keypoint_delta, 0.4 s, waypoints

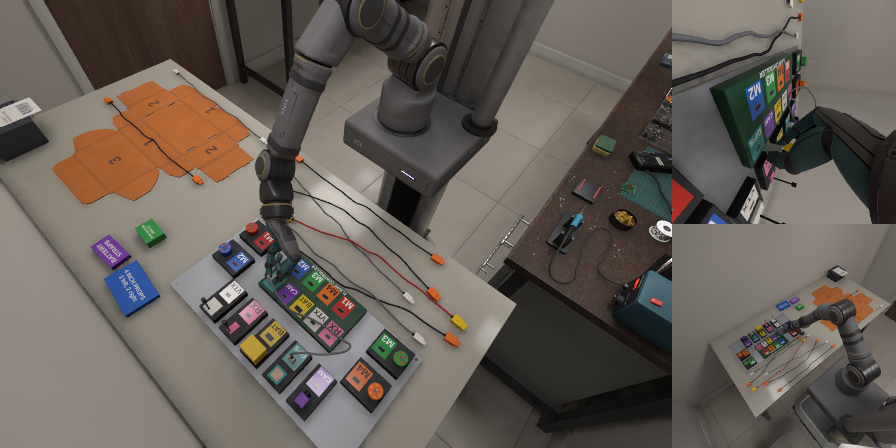R -95 644 321, -46 71 -53, 73 -4 -69, 3, tips 16 29 104, 13 50 105, 5 38 53. Base. Camera 696, 4 82 58, 100 -5 0

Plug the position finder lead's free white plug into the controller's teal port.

R493499496511510504505511511t500507499i501492497m500500500
